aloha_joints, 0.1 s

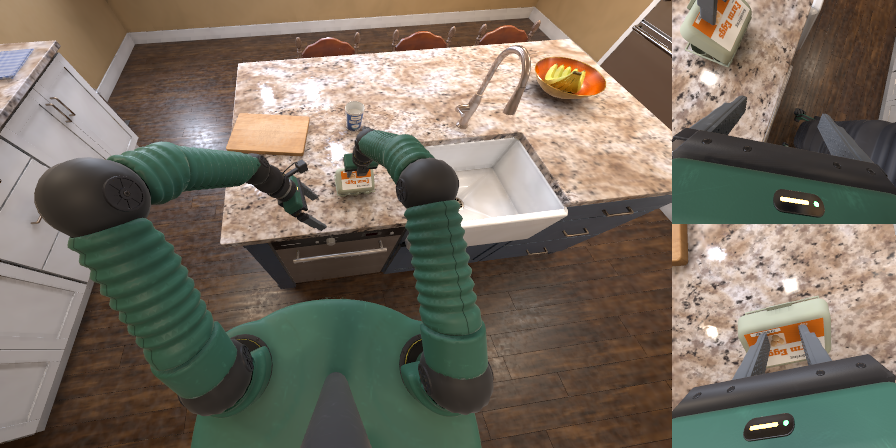R joints -9 55 3 71 -7 33 9, 695 -79 1031, 36 4 -93, 13 -99 0, 46. L joints 27 35 35 111 20 35 -88, 492 59 1089, 7 -51 -86, -96 -26 7, 110. Torso joints 782. Base. Camera 99 1 1750, 46 0 -89, 0 -100 0
[0.474, 0.606, 0.607, 1.936, 0.345, 0.615, -1.541, 1.00, -0.163, 0.964, 0.056, 1.237, -0.130, 0.567, 0.153, 0.42, 0.782, 0.000, 0.000, 0.000]

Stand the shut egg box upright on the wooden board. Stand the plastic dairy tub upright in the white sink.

[0.517, 0.679, 0.676, 1.937, 0.333, 0.606, -1.686, 1.00, -0.162, 1.067, 0.058, 1.099, -0.129, 0.593, 0.145, 0.42, 0.782, 0.000, 0.000, 0.000]
